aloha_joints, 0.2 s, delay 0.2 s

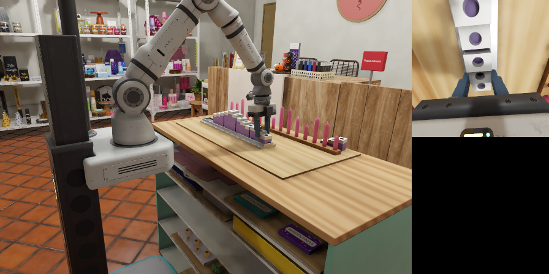R joints 12 34 110 -10 36 88, 553 -130 62, 0 -10 -99, 100 -4 0, 40. Torso joints 536. Base. Camera -263 -933 409, 53 79 -31, 83 -55 1
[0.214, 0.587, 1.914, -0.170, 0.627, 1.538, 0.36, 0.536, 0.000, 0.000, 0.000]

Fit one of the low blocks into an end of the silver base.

[0.214, 0.602, 1.914, -0.173, 0.612, 1.542, 0.01, 0.536, 0.000, 0.000, 0.000]
